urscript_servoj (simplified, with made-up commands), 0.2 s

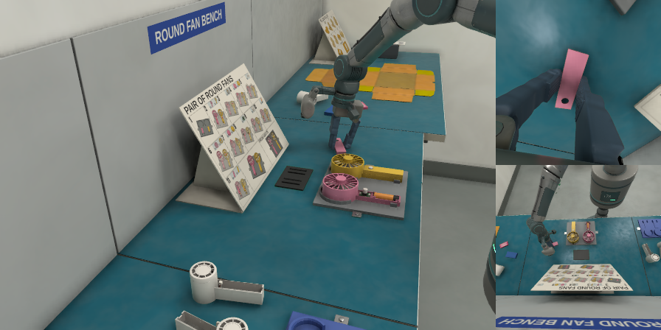R joints 37 73 58 9 45 18, 624 -418 13, 12 5 -99, 88 46 13, 29. Torso joints 256. Base. Camera 260 798 594, 43 -77 -46, -88 -47 -3
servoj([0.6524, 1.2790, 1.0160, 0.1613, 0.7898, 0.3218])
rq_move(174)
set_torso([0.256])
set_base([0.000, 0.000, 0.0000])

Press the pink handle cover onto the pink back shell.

servoj([0.6515, 1.2475, 1.0483, 0.1625, 0.7923, 0.3047])
rq_move(202)
set_base([0.000, 0.000, 0.0001])
